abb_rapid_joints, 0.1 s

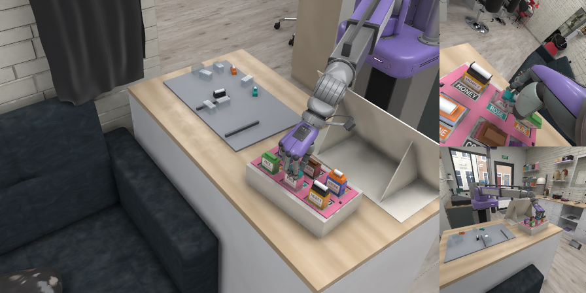R joints -28 90 202 -15 -55 25, 762 352 1008, 0 0 -100, 99 14 0, 18, tips 16 29 122, 25 62 123, 6 62 124, -8 29 65, -17 31 57. Torso joints 709. Base. Camera 1453 959 1869, -44 -61 -65, -82 58 1
MoveAbsJ [-28.1,90.0,202.5,-14.8,-55.4,24.7], vmax, fine, tool0;
g_MoveTo 17.7;
Set_thumb [16.0,29.4,121.6];
Set_index [25.2,62.3,122.8];
Set_middle [6.0,61.7,123.8];
Set_ring [-7.8,28.8,65.1];
Set_little [-16.9,31.4,56.5];
Set_torso [708.9];
Set_base [0.0,0.0,0.0];

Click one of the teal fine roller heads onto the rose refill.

MoveAbsJ [-28.0,90.0,202.0,-14.8,-55.4,24.7], vmax, fine, tool0;
g_MoveTo 30.1;
Set_thumb [15.5,23.3,121.1];
Set_index [24.7,70.5,122.9];
Set_middle [6.0,69.8,122.7];
Set_ring [-7.8,28.3,69.1];
Set_little [-16.9,30.4,61.5];
Set_base [0.2,-0.2,0.0];
